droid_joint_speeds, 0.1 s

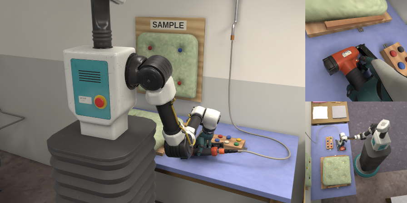R joints 14 10 87 23 -87 -24, 440 -260 12, -34 -5 -94, 84 43 -32, 64, tips 27 38 118, 31 133 108, 8 101 121, -13 63 123, -32 61 106. Torso joints 451. Base. Camera -877 -538 749, 88 36 -32, 37 -93 -1

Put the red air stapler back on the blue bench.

[0.00, 0.00, 0.00, 0.00, 0.00, 0.00, 0.52, -0.011, 0.017, 0.000, 0.000, 0.000, 0.000, 0.000, 0.000, 0.000, -0.002, -0.013, -0.004, 0.000, 0.000, 0.000, 0.000, 0.000, 0.000, 0.00]
